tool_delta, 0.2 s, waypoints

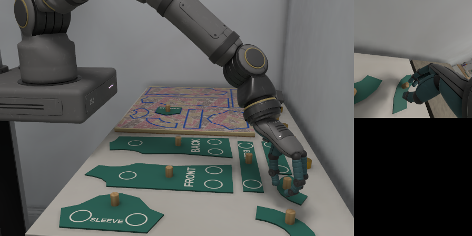R 183 303 564, 0 100 1, 49 1 -87, 24, tips 13 21 105, 18 57 105, 4 57 105. Base. Camera 365, 0 31 95, 100 0 0

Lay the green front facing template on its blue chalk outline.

R495526514499500511500t500500500i500500500m500500500 B500500500
